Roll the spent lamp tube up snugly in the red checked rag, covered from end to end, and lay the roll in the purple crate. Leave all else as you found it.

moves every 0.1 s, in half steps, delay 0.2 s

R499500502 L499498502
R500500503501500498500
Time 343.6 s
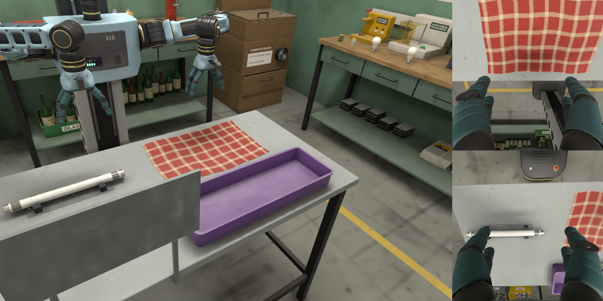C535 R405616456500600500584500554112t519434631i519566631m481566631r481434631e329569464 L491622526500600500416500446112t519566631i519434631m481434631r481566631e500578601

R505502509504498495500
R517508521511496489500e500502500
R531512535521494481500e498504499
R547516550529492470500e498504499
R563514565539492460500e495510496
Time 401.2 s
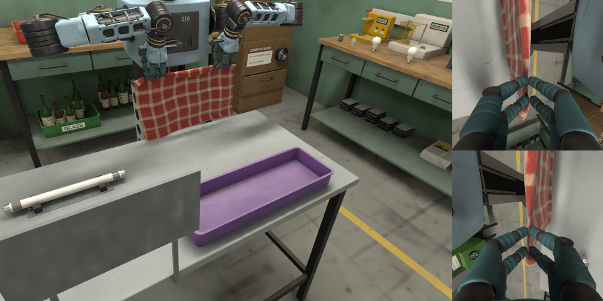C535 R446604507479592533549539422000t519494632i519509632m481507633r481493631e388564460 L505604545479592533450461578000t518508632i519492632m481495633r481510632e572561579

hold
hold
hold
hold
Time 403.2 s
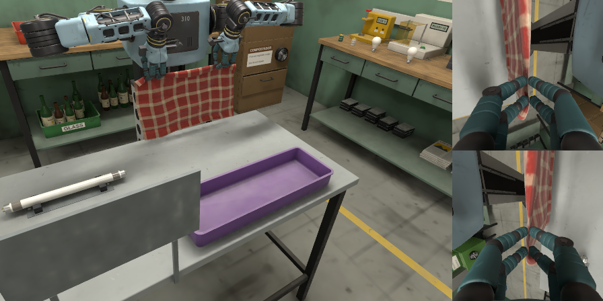C535 R446604507479592533549539422000t519494632i519509632m481507633r481493631e388564460 L505604545479592533450461578000t518508632i519492632m481495633r481510632e572561579

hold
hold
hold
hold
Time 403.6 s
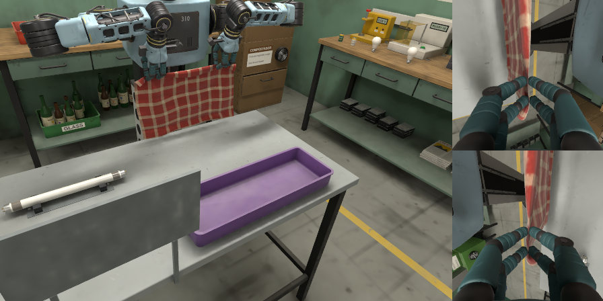C535 R446604507479592533549539422000t519494632i519509632m481507633r481494631e388564460 L505604545479592533450461578000t518508632i519492632m481495633r481510632e572561579

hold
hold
Rr500530480
hold
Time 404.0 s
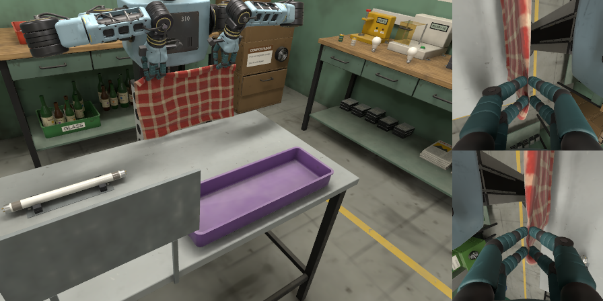C535 R446604507479592533550539422000t519494632i519509632m481507633r481494631e388564460 L505604545479592533450461578000t518508632i519492632m481495633r481510632e572561579

hold
hold
hold
hold
hold
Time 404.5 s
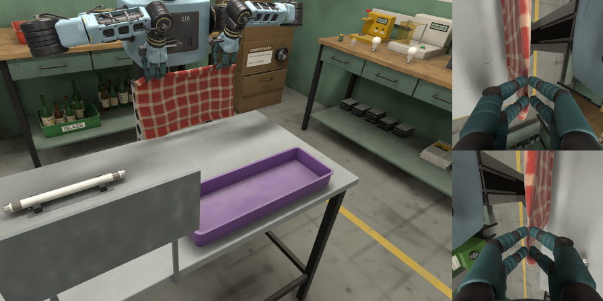C535 R446604507479592533549539422000t519494632i519509632m481507633r481494631e388564460 L505604545479592533450461578000t518508632i519492632m481495633r481510632e572561579

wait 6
Rt500523486
hold
R495500509502500501500 L494500508503500502500
R489500517506500505500 L489502517508500506500
R485502526511500509500 L483502525512500507500
R481502531514500508500 L481504531514500508500
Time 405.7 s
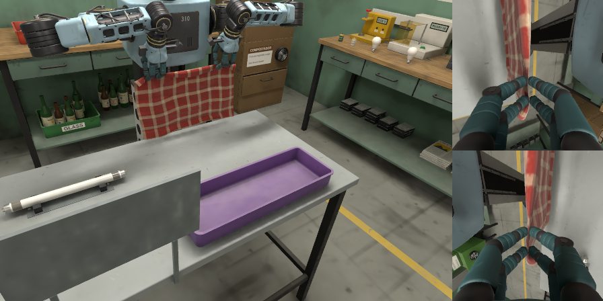C535 R445604508478591534549540423000t519494632i519509632m481507633r481494631e388565460 L505604546478591534451459577000t518508632i519492632m481495633r481510632e572562579

R480504532515500510500 L480504532514500508500e500502503
R478504531515500510500 L480504532515500510500
R478504531515500510500 L480504532515500510500
R480506532515500510500 L480504532515500510500
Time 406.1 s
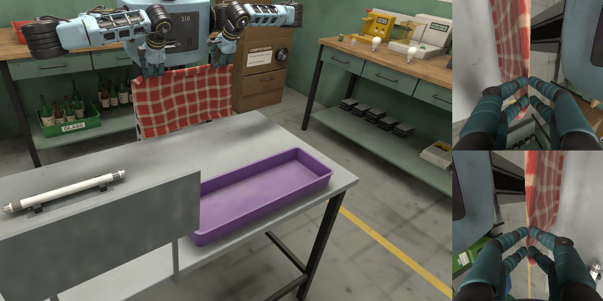C535 R442605513474587541547549426000t519494632i519509632m481507633r481493631e388566460 L502605551474587541453451574000t518508632i519492632m481495632r481510632e572562579

R483514528512500507500 L483514528514500508500
R485526522508500506500 L485526522
R492538514 L492538514
R494546508 L494546508
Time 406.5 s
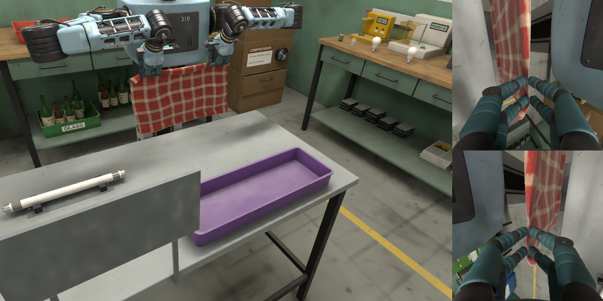C535 R440606517470583547545555430000t519494632i519509632m481507633r481493631e387568460 L499606555470583547455444570000t518508632i519492632m481495632r481510633e573564580

R499550502 L499550502
R501550498498500499500 L502550497497500500500
R510544485492500494500 L510544485491500495500
R519534469484500488500 L520534468485500490500
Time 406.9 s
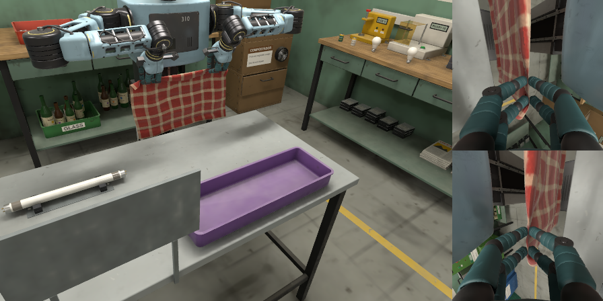C535 R439614518469582548544557431000t519494632i519509632m481507633r481493631e387571460 L498613556469582548456443569000t518508632i519492632m481495632r481510633e573567579

R529524454478500485500e503488500 L529524454478500485500
R536516442475500483500 L536516442472500483500
R539512437472500483500 L539512437471500482500
R541512435471500482500 L541512435471500482500
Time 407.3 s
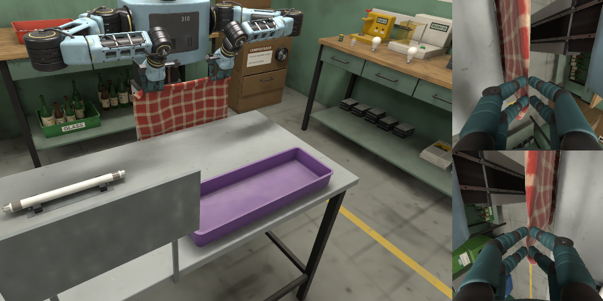C535 R443620512475588540547547426000t519494632i519509632m481507633r481493631e387572460 L503620549475588540453453574000t518508632i519492632m481495632r481510632e573569579

R541518435471500482500 L542518437472500481500e499490494
R542524434472500483500 L542524434474500482500e499490492
R542530434475500483500 L542530434475500483500
R542536434475500483500 L542536434474500485500
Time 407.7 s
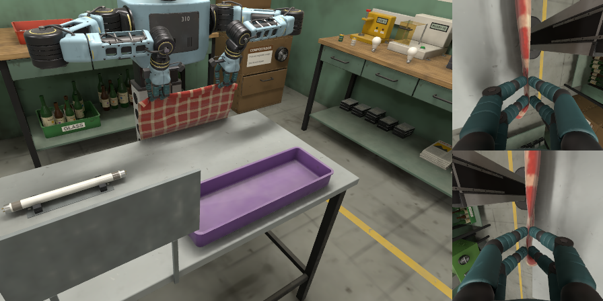C535 R450622502482595527551533420000t519494632i519509632m481507633r481493631e388571460 L509622540483595527449468580000t518507632i519492632m481495633r481510632e573568578

R542542434475500483500 L542542434476500486500
R539548437476500486500 L541548438477500487500
R540554440480500487500 L538554438480500487500
R539556441483500489500 L539558441483500489500
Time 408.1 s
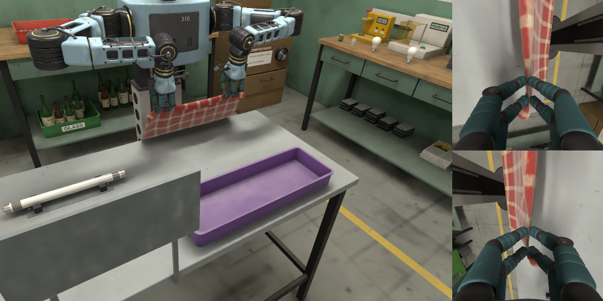C535 R458629489491599513553516417000t519494632i519509632m481507633r481493631e389572459 L517629527491599513447484583000t518507632i519492632m481495633r481510632e572569576

R537560443485500490500 L535562443485500490500
R535564446485500490500 L535564446485500490500
R532564449486500492500 L532564449486500492500
R530566452491500493500e521520499 L531564451489500494500
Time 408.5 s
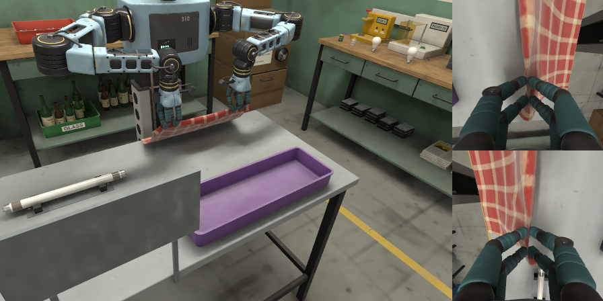C535 R463638480496600506554507416000t519494632i519509632m481507633r481493631e391575459 L523638518496600506446493584000t518507632i519492632m481495633r481510632e572571574

R527566455494500495500 L527566455
R525566459 L526566457e491520473
R524566460 L524568460
R524568463 L524568463
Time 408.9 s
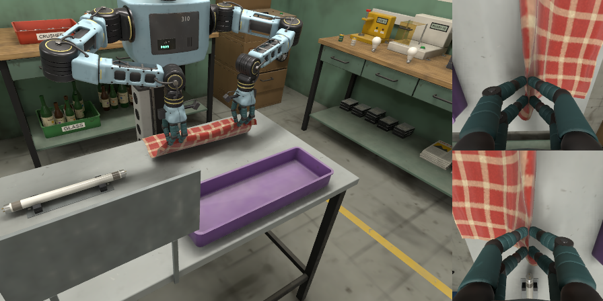C535 R468648472499600501554501416000t519494632i519509632m481507633r481494631e395579459 L528648510499600501446499584000t518507632i519492632m481494633r481509632e571575571

R523568465 L524566463
R523566465 L524564463
R523556465 L524556463
R523542465 L523542465
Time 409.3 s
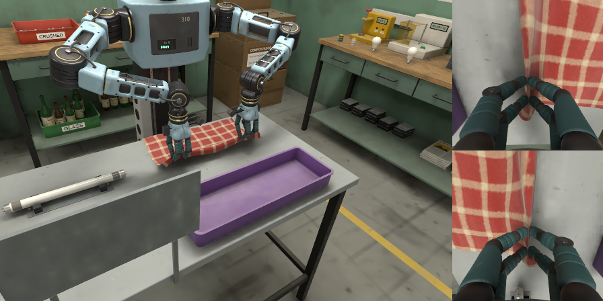C535 R473659466499600500554501416000t519494632i519509632m481507633r481493631e399583459 L532659503499600501446499584000t518507632i519492632m481494633r481509632e569579566

R522530466 L522530466
R522520466 L520520468
R515512474 L515514474
R510506485
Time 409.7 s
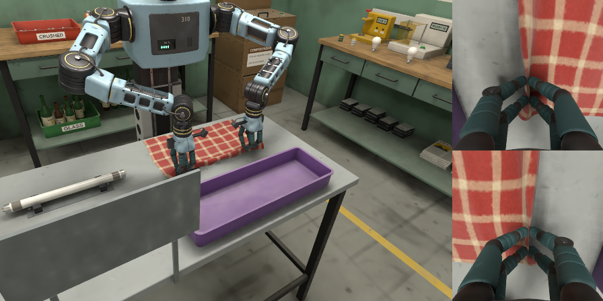C535 R476667460499600501554501416000t519494632i519509632m481507633r481493631e404587459 L536666497499600501446499584000t518507632i519492632m481494633r481509632e567583562

hold
L501500498498500499500
hold
R499500502498500499500 L499498502498500499500
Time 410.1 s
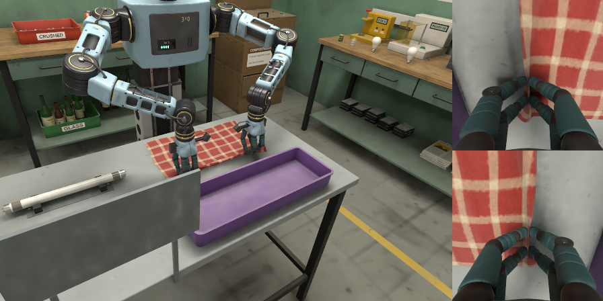C535 R478668457499600500554500416000t519494632i519509632m481507633r481493631e406588460 L538668495499600501446499584000t518507632i519492632m481494633r481509632e566584560

hold
hold
hold
hold
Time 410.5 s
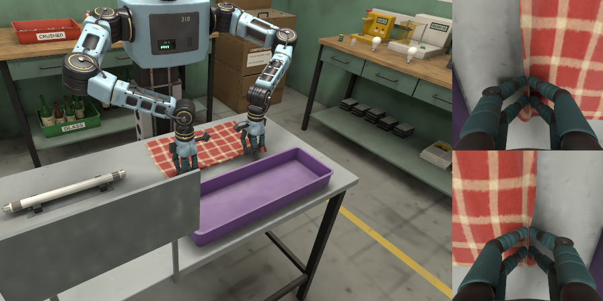C535 R478668457500600500554500416000t519494632i519509632m481507633r481493631e406588460 L538668494500600500446500584000t518507632i519492632m481494633r481509632e566584560

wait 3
R503498500 L500498503
R505496497 L502496504
R509494495 L503496505
R509494495t500522487i500467478m500467477e514492498 L503494505t500478487r500467478
Rt500512492i500479487m500479486r500519488 Lt500487492i500523486m500522485r500477486
Rt500490499i500503497m500505497r500494498 Lt500505498i500501496m500499496r500499496
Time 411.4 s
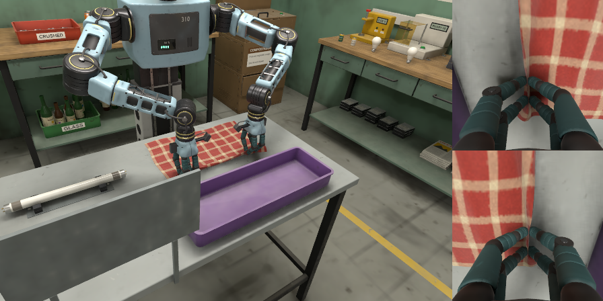C535 R479668456500600500554500416000t519494632i519509632m481507633r481493631e406588460 L538667495500600500446500584000t518507632i519492632m481494633r481509632e566584560

R500498500t500477500i500522499m500524499r500476500 Lt500517500i500484499m500482499r500515499
Rt500475500i500526500m500528499r500472500 Lt500519500i500480500m500479499r500518500
Rt500479500 Lt500516501i500481501m500479500r500518501
Rt500491500i500511500m500512500r500489500 Lt500506500i500491500m500490500r500509500
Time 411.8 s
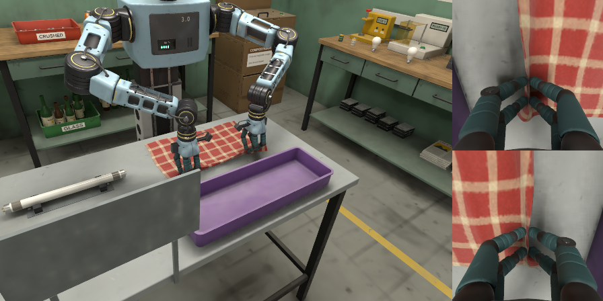C535 R480667456500600500554500416009t519486631i519511630m481511631r481488630e408587459 L538667495500600500446500584005t518512630i519491630m481492630r481511630e566584561

Rt500497500m500503500 Lr500503500
hold
R500498500 Lr500499500
R501500498 L500500500
R502500497 L502500497m500501500
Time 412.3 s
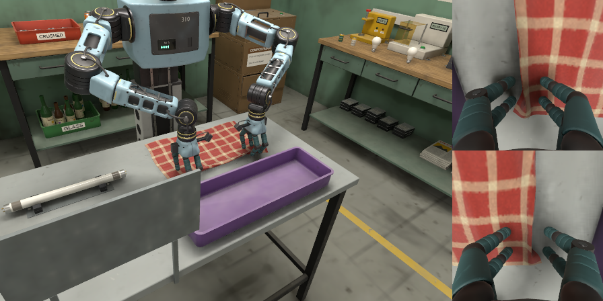C535 R480667456500600500554500416050t519467631i519533631m481533631r481466631e408587459 L538667495500600500446500584036t518526631i519474631m481473631r481527631e566584561

R502502494 L503502492
R505502491 L505502491
R507502488 L507502488
R508500486 L508500486
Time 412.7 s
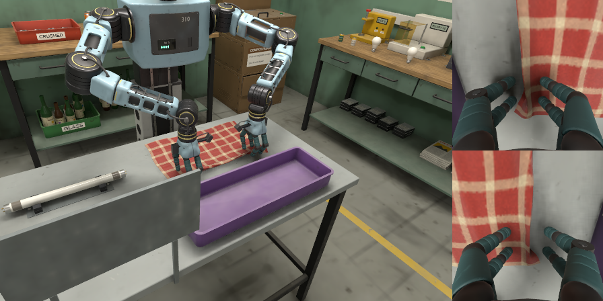C535 R480667455500600500554500416050t519467631i519533631m481533631r481466631e408587459 L539667494500600500446500584036t518526631i519474631m481474631r481526631e566584560

R511498486 L510498485
R511494486 L510494485
R510488485 L508488486
R508476486 L510476487e497488490
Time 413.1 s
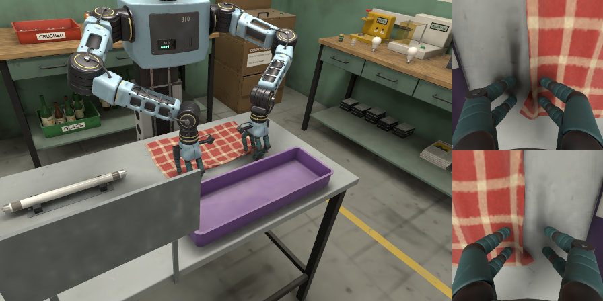C535 R482668452500600500554500416050t519467631i519533631m481533631r481466631e410587460 L540667492500600500446500584036t518526631i519474631m481474631r481526631e565584559

R506466489 L507466491e501480493
R505452494 L505452494
R502444497 L502446497
R501454498 L501456498
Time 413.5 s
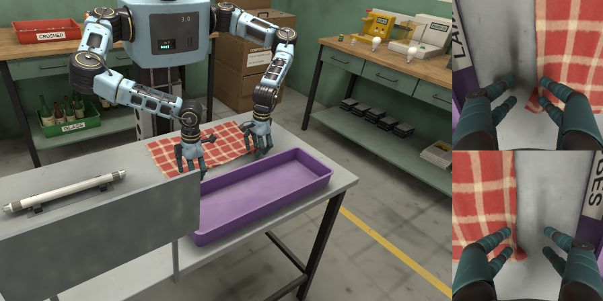C535 R484664450500600500554500416050t519467631i519533631m481533631r481466631e411586459 L542664489500600500446500584036t518526631i519474631m481474631r481526631e565583558

L500474500
hold
hold
hold
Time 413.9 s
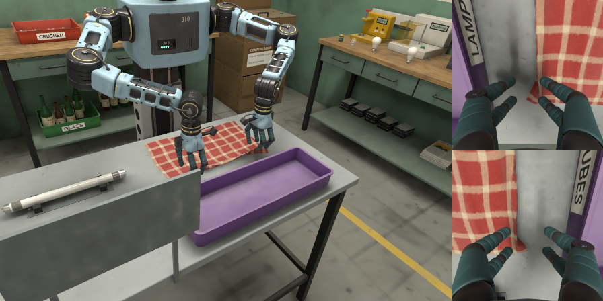C535 R484657450500600500554500416050t519467631i519533631m481533631r481466631e410583459 L542657489500600500446500584036t518526631i519474631m481474631r481526631e566580558

hold
R478492498 L500492510
R457484494 L502486517
R421472487 L505476529
R395464481e402472502 L507470539
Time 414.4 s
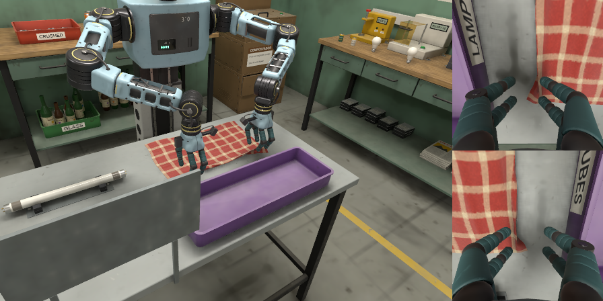C535 R483657449500600500554500416050t519467631i519533631m481533631r481466631e407583459 L543657489500600500446500584036t518526631i519474631m481474631r481526631e566579559

R375462475 L509462553
R364464472 L508460565
R360472468 L505464575
R358482467 L500472581
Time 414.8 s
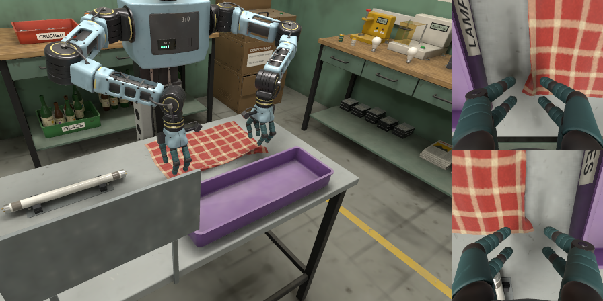C535 R466652446501600499554499416050t519467631i519533631m481533631r481466631e390578460 L544652496500600500446500584036t518526631i519474631m481474631r481526631e570576567

R356490463502498501500 L496480586
R357496461 L494486589
R356498460 L491490589
R357498461 L491490589e506490573
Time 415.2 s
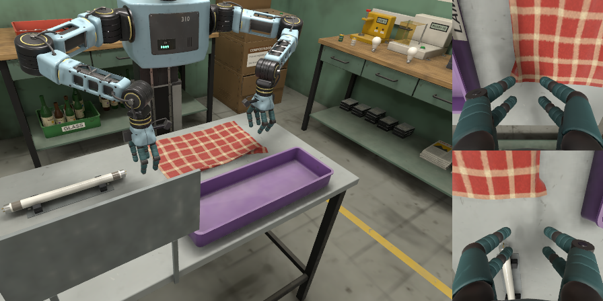C535 R446649441501600500554499416050t519467631i519533631m481533631r481466631e375577465 L544648507500600499446501584036t518526631i519474631m481474631r481526631e572575576

R357498461 L491492589
R357498461 L490492587
R360500461 L491492579
R366500463 L493494571
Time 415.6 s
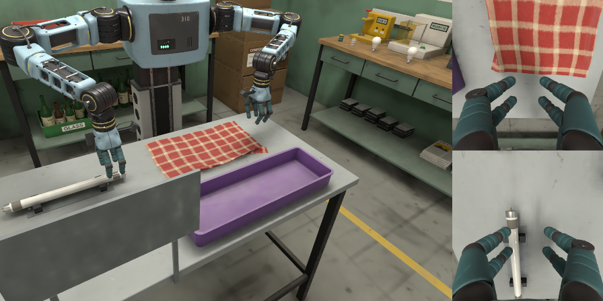C535 R421649433501600500554500416050t519467631i519533631m481533631r481466631e358574477 L542646523500600499446501584036t518526631i519474631m481474631r481526631e574573592

R385500468499498502500 L494494556
R410498475 L495496542
R446498485 L497498526
hold
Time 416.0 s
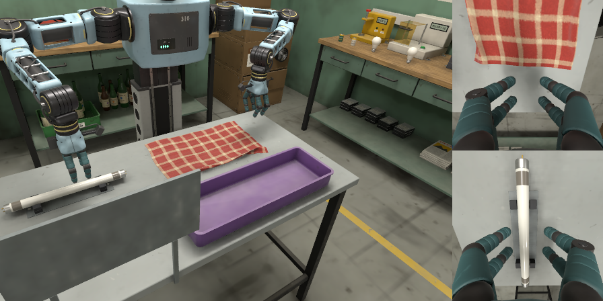C535 R402649428501600500555500416050t519467631i519533631m481533631r481466631e352573483 L541645533500600499446501584036t518526631i519474631m481474631r481526631e573573601

hold
hold
hold
hold
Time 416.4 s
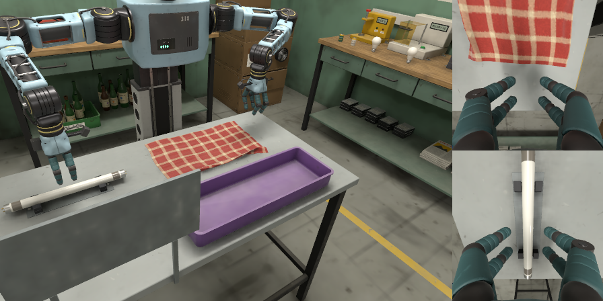C535 R395649426500600500555500417050t519467631i519533631m481533631r481466631e351572485 L541645536500600500446500584036t518526631i519474631m481474631r481526631e572573604

hold
L500498503
R500498503 L502500504
hold
L500500503
hold
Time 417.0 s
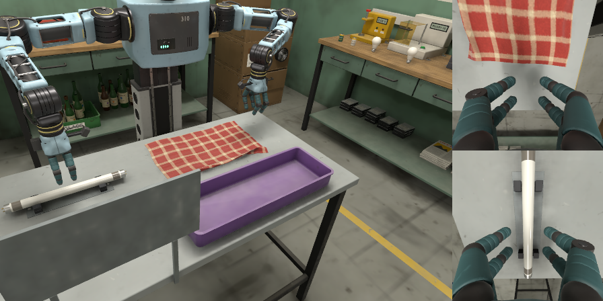C535 R395649426500600500555500417050t519467631i519533631m481533631r481466631e350572485 L541645536500600500446500584036t518526631i519474631m481474631r481526631e572573604

hold
R500520503500502500500
R499540504
R499560504
R500568503t500505500i500495500m500495500r500505500
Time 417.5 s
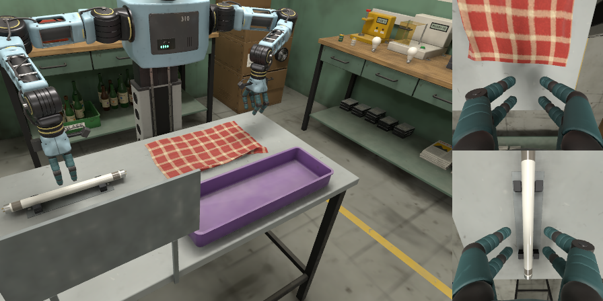C535 R395650426500600500555500416050t519467631i519533631m481533631r481466631e351572485 L541645536500600500446500584036t518526631i519474631m481474631r481526631e572573604

R500568503
R500560503t500505500i500495500m500495500r500505500
R500540503t500505500i500495500m500495500r500505500
Rt500505500i500495500m500495500r500505500
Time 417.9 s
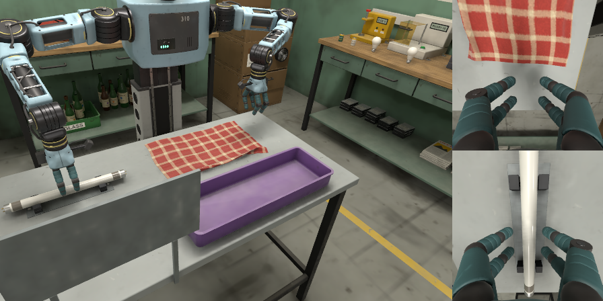C535 R395661426500600500554500416042t519471631i519530631m481530631r481470631e353574482 L541645536500600500446500584036t518526631i519474631m481474631r481526631e572573604

Rt500505500i500495500m500495500r500505500
Rt500505500i500495500m500495500r500505500
Rt500505500i500495500m500495500r500505500
Rt500505500i500495500m500495500r500505500
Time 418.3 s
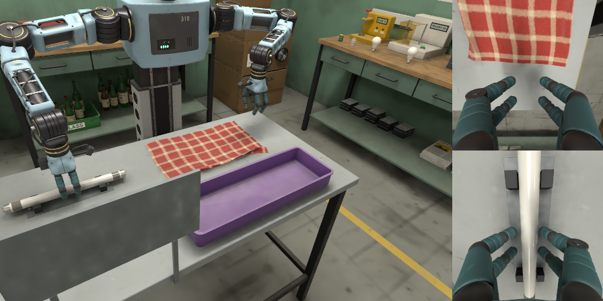C535 R395665426500600500554500416032t519476631i519524631m481524631r481475631e354575481 L541645536500600500446500584036t518526631i519474631m481474631r481526631e572573604

Rt500505500i500495500m500494500r500505500
Rt500505500i500500499m500500499r500505500
Rt500500499i500501500r500505500
Rt500501499i500498499m500497499r500501499
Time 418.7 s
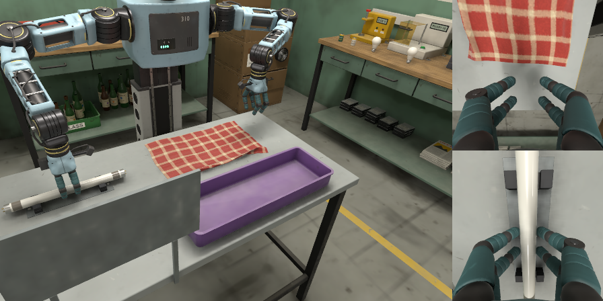C535 R395665426500600500555500416023t519481631i519521631m481521632r481481631e354575481 L541645536500600500446500584036t518526631i519474631m481474631r481526631e572573604

Rt500505498i500489497m500489497r500506497
Rt500509497i500483495m500482495r500511495
Rt500512496i500481493m500480493r500516494
Ri500482494m500482494
R500488503i500483494
R500470503
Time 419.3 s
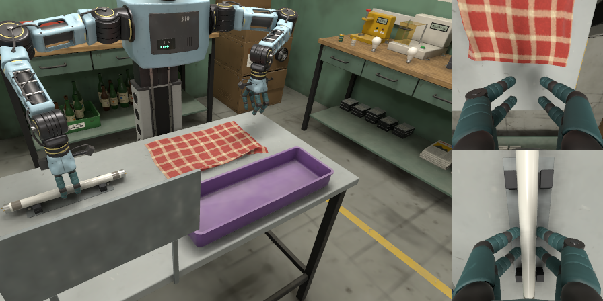C535 R395665426500600500555500416021t519482631i519520631m481520631r481482630e354575481 L541645536500600500446500584036t518526631i519474631m481474631r481526631e572573604

R500448503
R502428504
R514422514
R536432531
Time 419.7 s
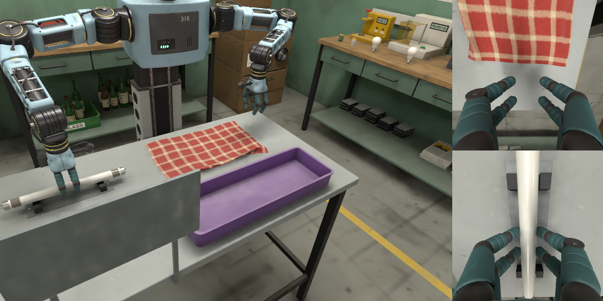C535 R395660426500600500554500416021t519483631i519520631m481520631r481482631e352574483 L541645536500600500446500584036t518526631i519474631m481474631r481526631e572573604

R563452549
R585476567
R599494578
R606504586
